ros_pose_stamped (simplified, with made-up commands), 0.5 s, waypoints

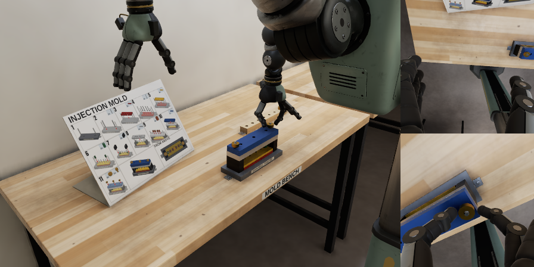R 408 -134 129, 0 -1 -100, -43 -90 1, 30, tips 0 -24 144, 23 102 129, 0 23 146, -23 102 129. L 438 350 413, 0 0 -100, 0 -100 0, 126, tips 0 76 145, 23 -74 147, 0 -74 147, -23 -74 147. Base. Camera -247 810 655, 66 -60 -45, -69 -73 -4
right_pose: {position: {x: 0.4079, y: -0.1343, z: 0.1292}, orientation: {x: 0.975, y: -0.221, z: 0.003, w: 0.004}}
right_gripper: {position: 0.0297}
right_thumb: {thumb_x: 0.0000, thumb_y: -0.0243, thumb_z: 0.1443}
right_index: {index_x: 0.0230, index_y: 0.1023, index_z: 0.1295}
right_middle: {middle_x: 0.0000, middle_y: 0.0231, middle_z: 0.1462}
right_ring: {ring_x: -0.0230, ring_y: 0.1025, ring_z: 0.1292}
left_pose: {position: {x: 0.4385, y: 0.3499, z: 0.4132}, orientation: {x: 1.000, y: 0.000, z: -0.001, w: 0.001}}
left_gripper: {position: 0.1261}
left_thumb: {thumb_x: 0.0000, thumb_y: 0.0757, thumb_z: 0.1449}
left_index: {index_x: 0.0230, index_y: -0.0741, index_z: 0.1465}
left_middle: {middle_x: 0.0000, middle_y: -0.0741, middle_z: 0.1465}
left_ring: {ring_x: -0.0230, ring_y: -0.0741, ring_z: 0.1465}
base: {forward: 0.0000, left: 0.0000, turn_left: 0.000}

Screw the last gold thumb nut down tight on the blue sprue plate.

right_pose: {position: {x: 0.4084, y: -0.1326, z: 0.1289}, orientation: {x: 0.945, y: 0.326, z: 0.003, w: 0.002}}
right_gripper: {position: 0.0303}
right_thumb: {thumb_x: 0.0000, thumb_y: -0.0242, thumb_z: 0.1441}
right_index: {index_x: 0.0230, index_y: 0.1022, index_z: 0.1296}
right_middle: {middle_x: 0.0000, middle_y: 0.0230, middle_z: 0.1460}
right_ring: {ring_x: -0.0230, ring_y: 0.1019, ring_z: 0.1298}
left_pose: {position: {x: 0.4385, y: 0.3499, z: 0.4127}, orientation: {x: 1.000, y: 0.000, z: -0.001, w: 0.000}}
base: {forward: -0.0001, left: 0.0001, turn_left: 0.000}
